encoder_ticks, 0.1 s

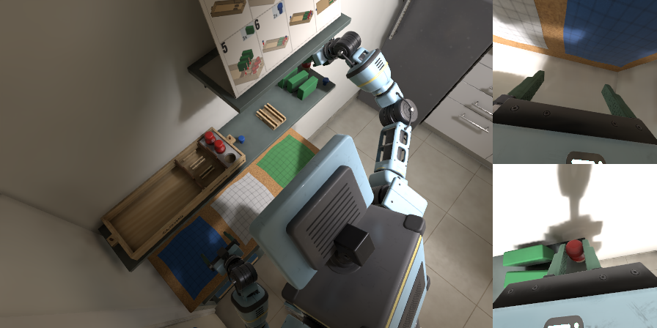R joints 142 80 -83 75 -99 75 6, 559 -660 1135, 69 -15 -71, -21 -98 0, 29. L joints 39 16 -26 135 0 -83 23, 501 140 856, 80 -17 -57, 20 98 -1, 110. Torso joints 368. Base. Camera 253 212 1978, 27 -35 -90, -84 -54 -4
3662,2957,1109,2905,921,2898,2119,29,2493,2232,1747,3585,2051,1101,2309,110,368,0,0,2048

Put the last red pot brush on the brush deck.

3675,2944,1121,2889,917,2917,2111,24,2492,2232,1747,3585,2052,1101,2309,110,368,0,0,2048
